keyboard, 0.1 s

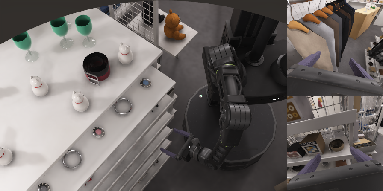R 64 1549 573, -74 42 53, 58 -1 82, 110. L 722 1161 485, -31 62 -72, -86 14 49, 110. Camera 1634, -4 88 47, 100 4 0

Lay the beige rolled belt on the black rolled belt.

R> a1 f1 w3 e1
